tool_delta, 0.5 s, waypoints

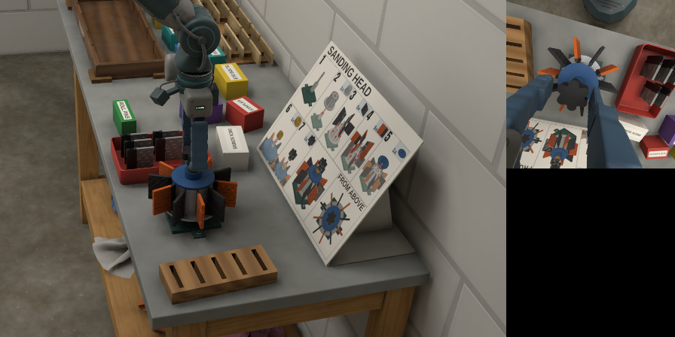R -51 847 1326, 1 100 0, -25 0 97, 60. Camera 993, 5 55 83, 100 -8 0

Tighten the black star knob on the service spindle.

R525484500500500366500
